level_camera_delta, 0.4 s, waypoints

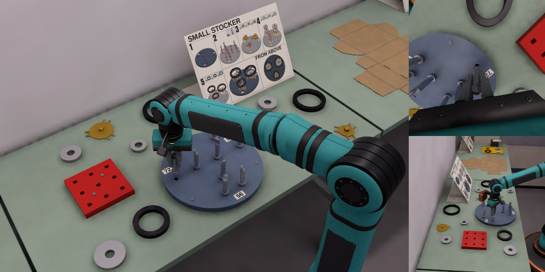R -111 1000 925, 0 100 0, -100 0 2, 15. Camera 1899, -1 69 72, 100 2 0

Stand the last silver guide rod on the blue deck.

R500511500500500500485
